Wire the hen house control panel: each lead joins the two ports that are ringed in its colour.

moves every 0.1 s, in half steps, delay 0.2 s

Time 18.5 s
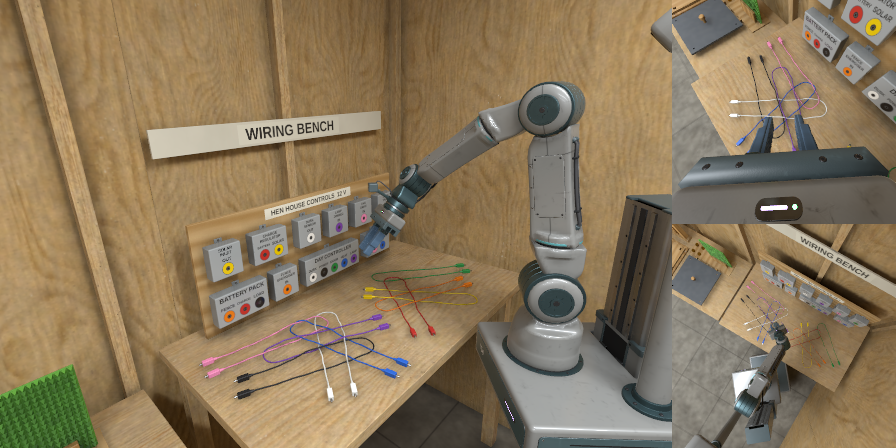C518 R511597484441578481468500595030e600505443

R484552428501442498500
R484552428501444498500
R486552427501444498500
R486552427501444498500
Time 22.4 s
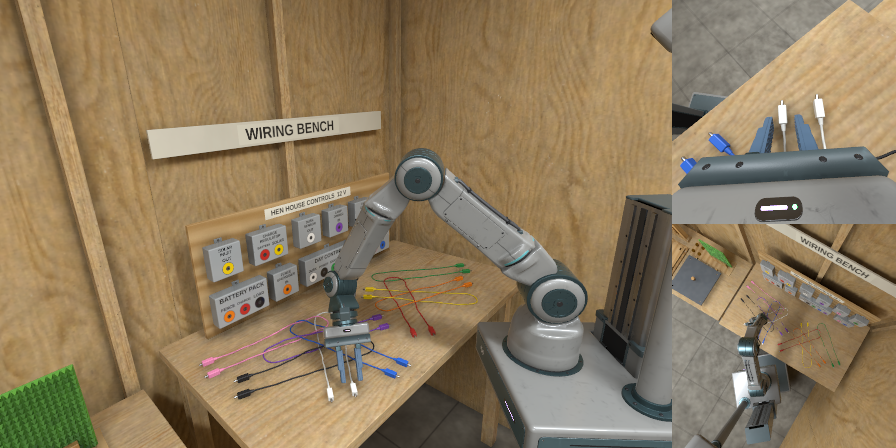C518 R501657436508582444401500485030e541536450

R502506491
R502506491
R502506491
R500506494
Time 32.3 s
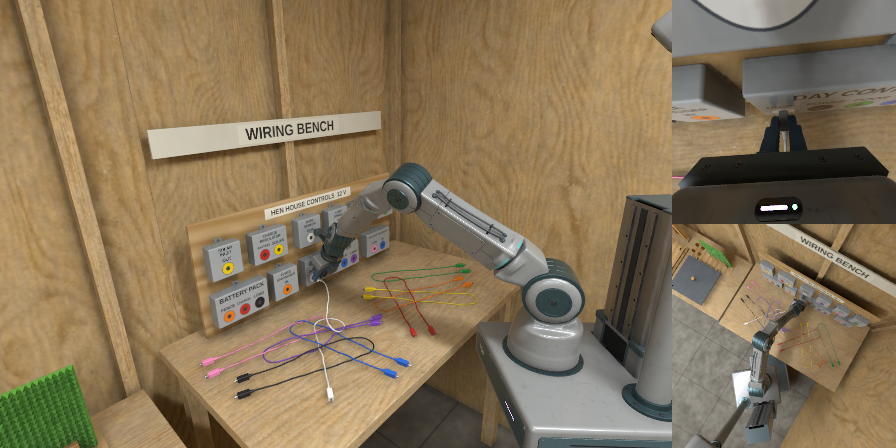C518 R473645552460583539570500571011e538547469

hold
hold
R502498500500500500519
hold
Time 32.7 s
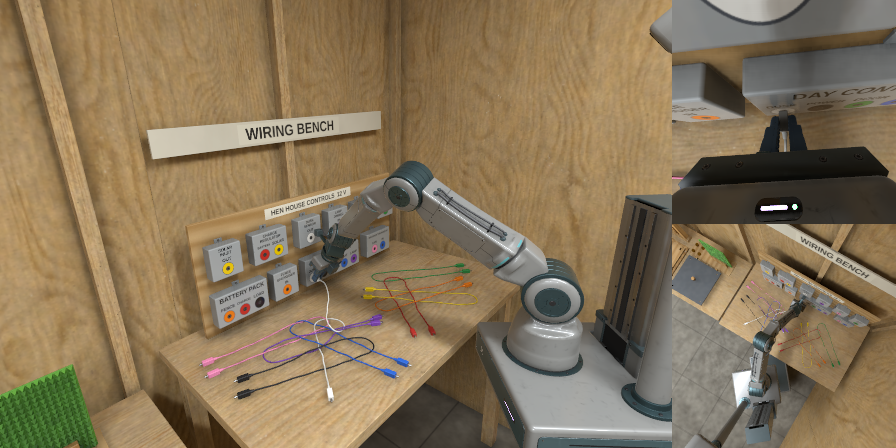C518 R473645552459582540570500571011e539546470

hold
hold
R501492496
R508474490
R521456476
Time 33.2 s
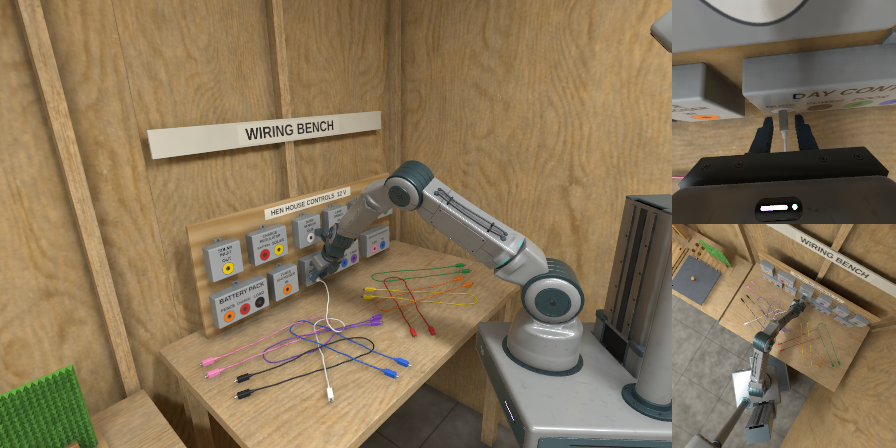C518 R474645552459582540570500571030e539546470

R539448459500498500500
R542456438500486500500
R533472417500466500500
R518488409500452498500
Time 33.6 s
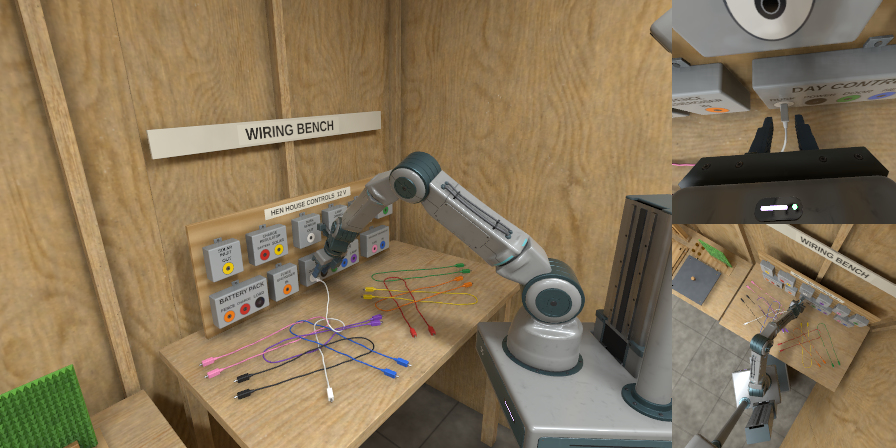C518 R479637546458582540570500572030e547535465

R509494407500444498500
R503498406500440498500
R504498408500440500500e559482537
R504500408498440500500e544488526
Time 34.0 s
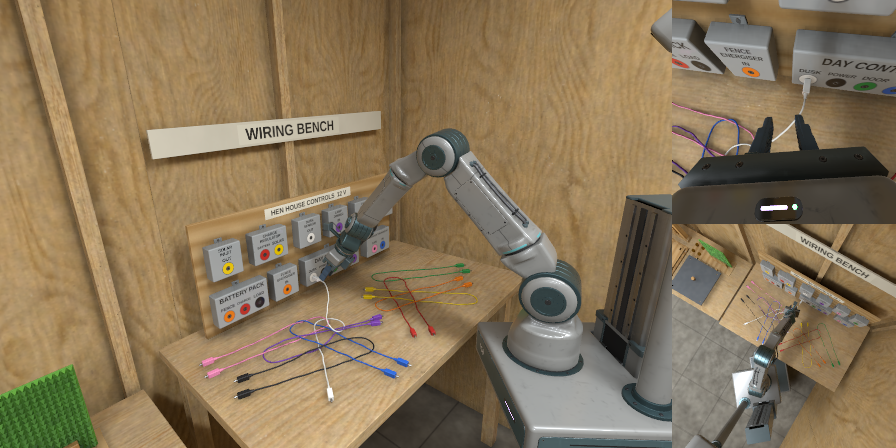C518 R482634528448582524542500591030e564525472

R503500406498442500500
R504500408500442500500
R504500408500442500500
R504500408500440500500
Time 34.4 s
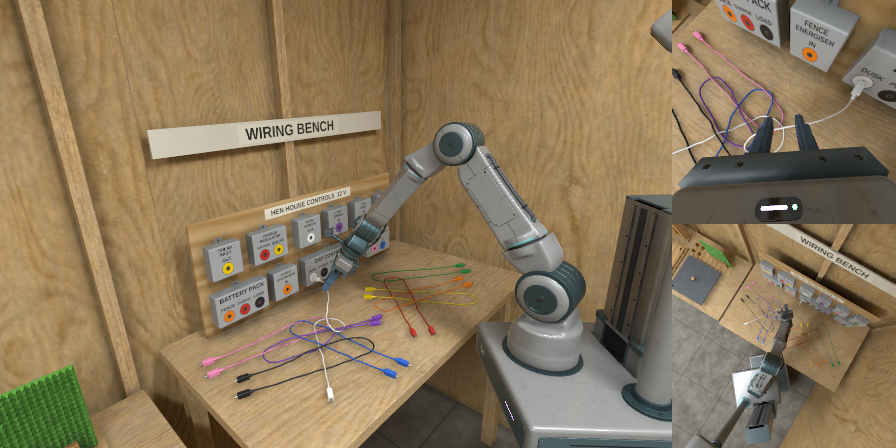C518 R483634509443582502503500600030e571523476

R503502406498442499500
R504502408498442499500
R504500408500442500500
R504500408500442500500
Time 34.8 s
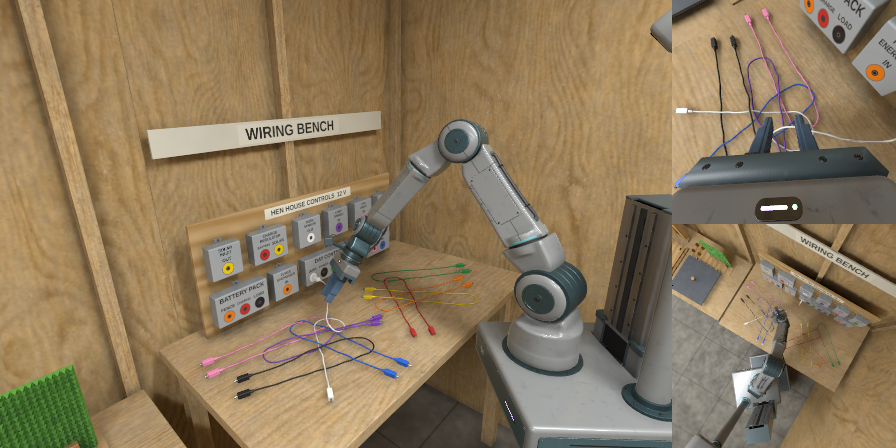C518 R484634493446582482468500595030e572523477

R506500408500442500500
R503500406500442500500
R504498408500442500500
R504498408500442500500
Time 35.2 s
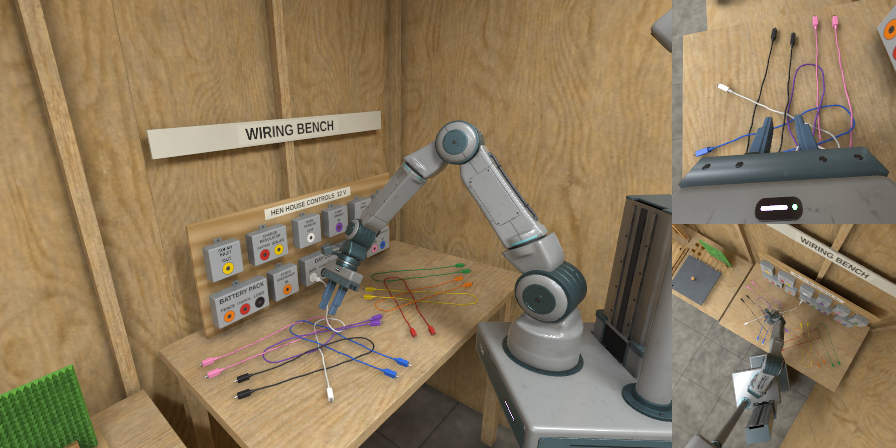C518 R485634474457582462433500574030e570524476

R504500408500442498500
R503500406500442498500
R503498406500442500500e459514475
R504506408500442500500
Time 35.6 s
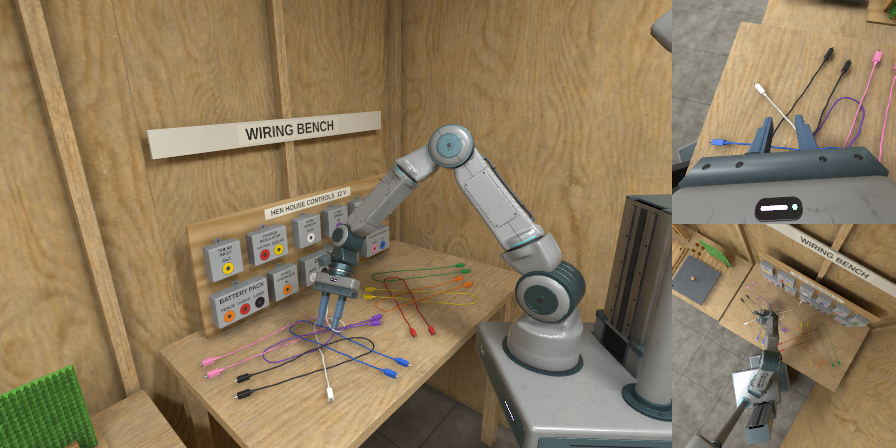C518 R486633454479582447407500537030e562527473

R504522408500442500500
R503544423500452500500
R502564444500466500500
R500568469500480500500
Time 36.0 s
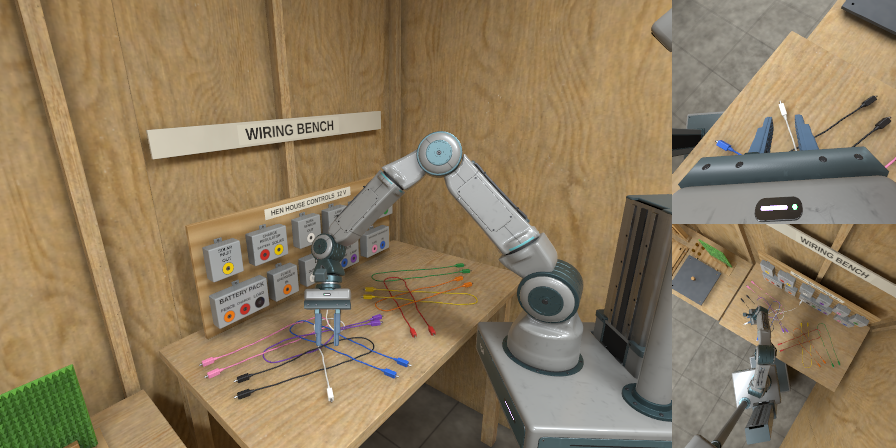C518 R487636435502582443400500497030e552532469

R499558486
R500536498
R500516500500500500500
hold
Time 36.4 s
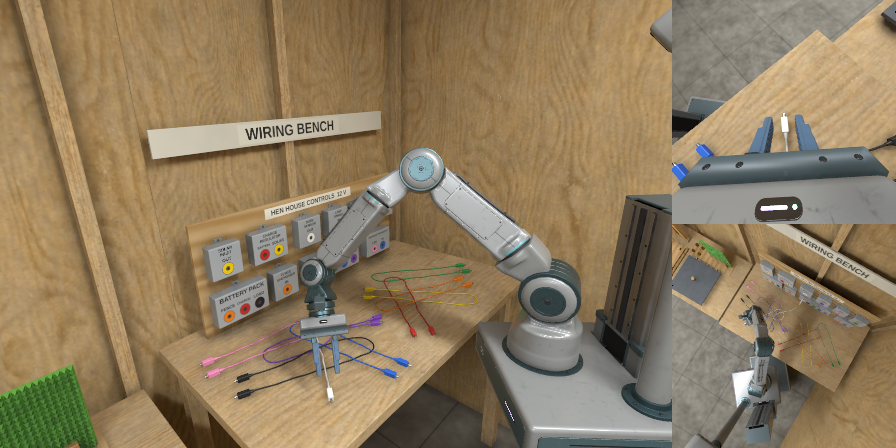C518 R487647429509582443401500484030e546538470

R500500500
hold
hold
hold
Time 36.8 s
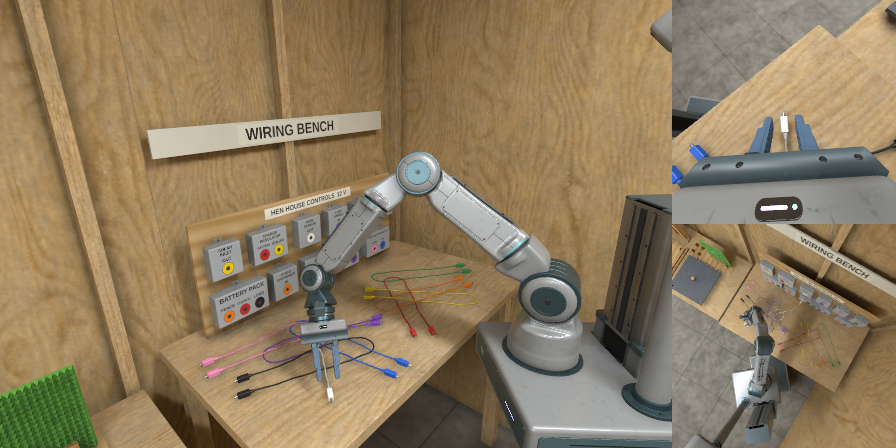C518 R487649429509582443401500484030e545540470

R500502500
R500506500
R500510500
R500510502
R500510502
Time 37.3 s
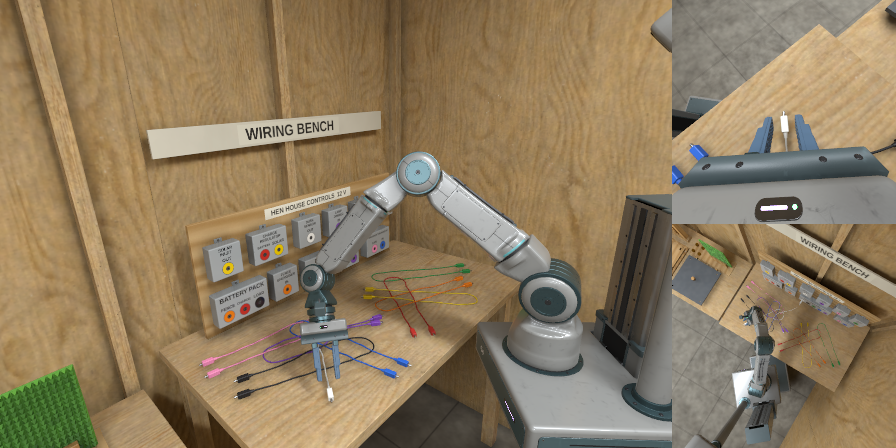C518 R487650429509582443401500484030e544540470

R500510502
R500512500
R500512500500498502500
R500510500
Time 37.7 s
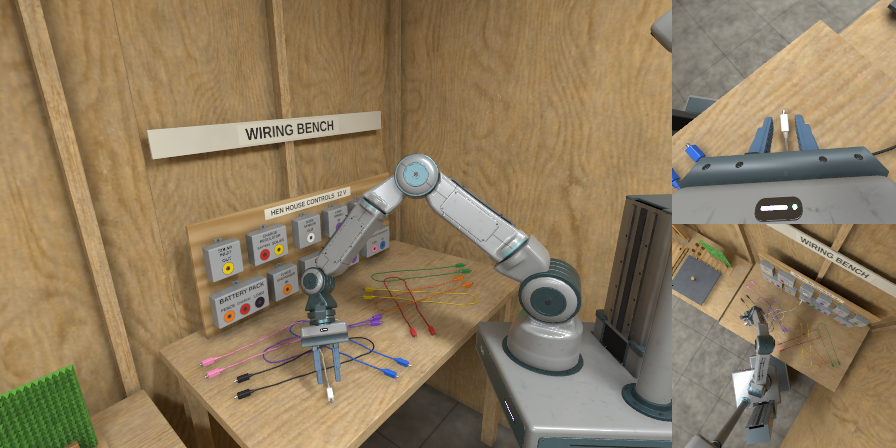C518 R487652430509582443401500484030e543542471

R500510500
R500510502
R500512502
R499510502
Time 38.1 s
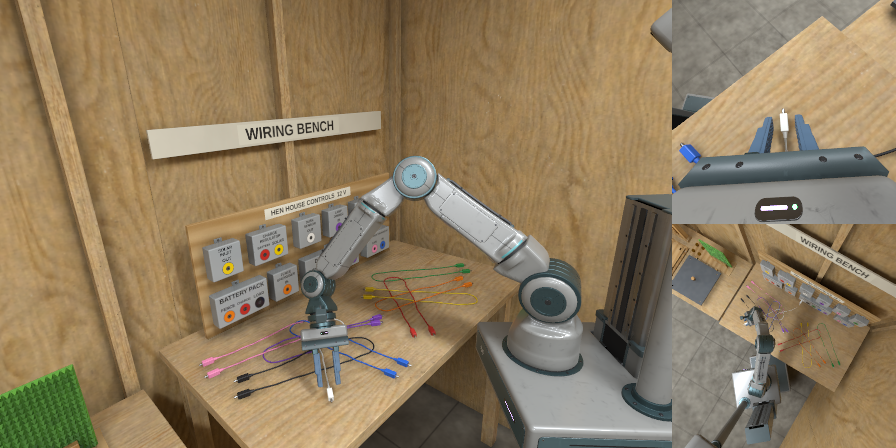C518 R487655430509582444401500484030e543543472

R500510500
R500510500
R500512500
R500512500
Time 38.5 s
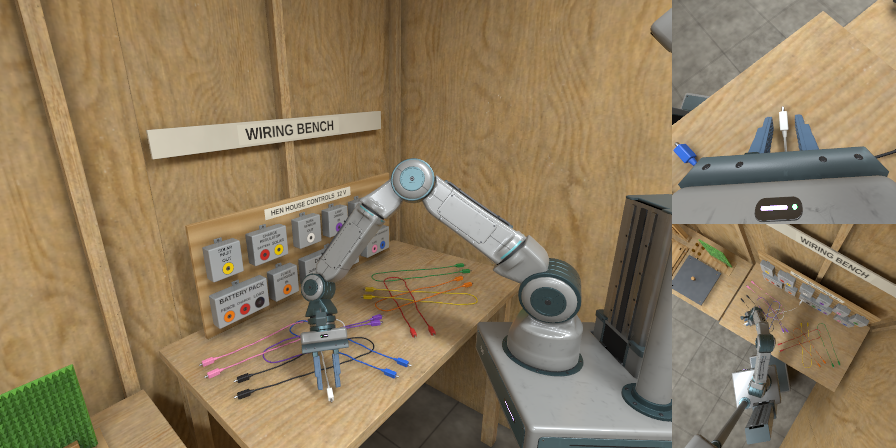C518 R487657430509582444401500484030e542544472

R500510500
R500508500
R500508498
R500508498
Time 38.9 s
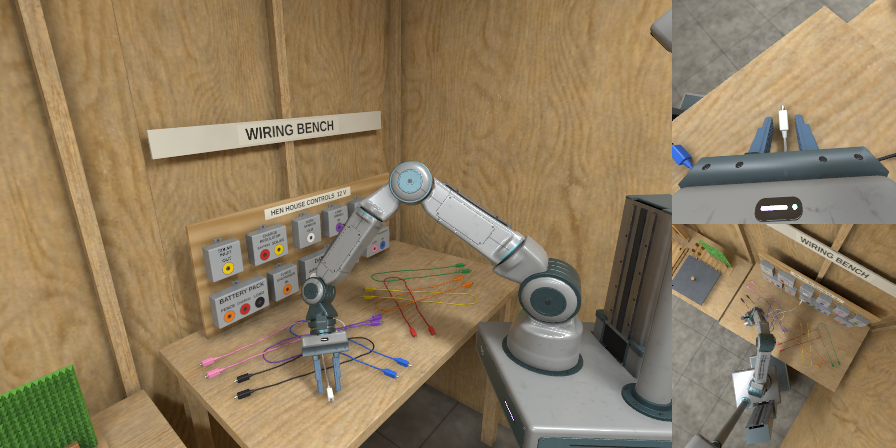C518 R487659430509582444401500484030e541546472

R501506498
R501506498
R501506498
R500500500
